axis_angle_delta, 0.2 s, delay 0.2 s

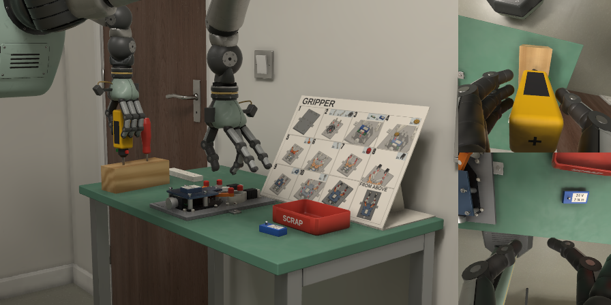R 440 -260 144, -1 0 -100, 15 -99 0, 35, tips 0 -27 145, 23 102 129, 0 26 147, -23 102 129. L 484 243 168, -3 0 -100, -9 100 1, 57, tips 0 39 145, 23 -37 146, 0 -36 146, -23 -37 146. Base. Camera -473 -1365 414, 63 76 -17, 77 -64 0

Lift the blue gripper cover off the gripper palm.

right position: 0.0 0.0 0.0; gripper: 3.5; thumb: 0.0 -0.1 0.1; index: 0.0 0.0 0.0; middle: 0.0 0.0 0.0; ring: 0.0 0.0 0.0
left position: 0.0 -0.1 0.3; gripper: 5.8; thumb: 0.0 0.1 0.0; index: 0.0 0.0 0.0; middle: 0.0 0.0 0.0; ring: 0.0 0.0 0.0
base: 0.0 0.0 0.0
